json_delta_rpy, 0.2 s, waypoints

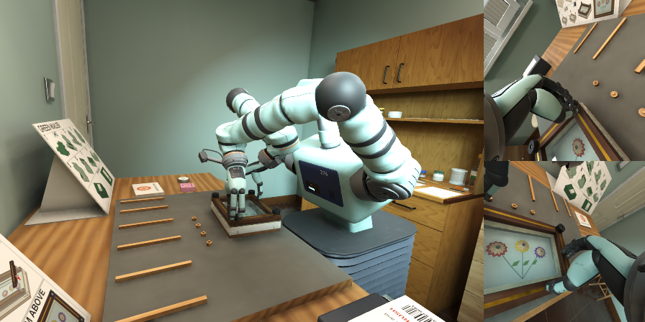R 426 -22 893, 1 -1 -100, 66 -75 1, 60, tips 13 2 104, 20 75 105, 5 75 105. L 525 105 897, -1 0 -100, -15 -99 0, 12, tips 19 -25 104, 20 -52 105, 4 -49 105. Base. Camera 749 594 1131, -43 -88 -19, -90 43 5

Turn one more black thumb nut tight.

{"right": {"position": {"x": -0.3, "y": -0.5, "z": -8.2}, "rotation": {"roll": 0.5, "pitch": 0.6, "yaw": 0.0}, "thumb": {"thumb_x": -1.6, "thumb_y": 0.9, "thumb_z": -0.3}, "middle": {"middle_x": -1.0, "middle_y": 0.2, "middle_z": 1.3}}, "left": {"position": {"x": 1.1, "y": 0.1, "z": -0.6}, "rotation": {"roll": -0.1, "pitch": -0.1, "yaw": -0.3}, "grip": 0.00, "thumb": {"thumb_x": -11.0, "thumb_y": -24.0, "thumb_z": -10.0}, "index": {"index_x": -2.0, "index_y": 12.0, "index_z": -5.0}, "middle": {"middle_x": 0.3, "middle_y": 9.7, "middle_z": -5.1}}, "base": {"forward": -0.1, "left": 0.0, "turn_left": 0.0}}
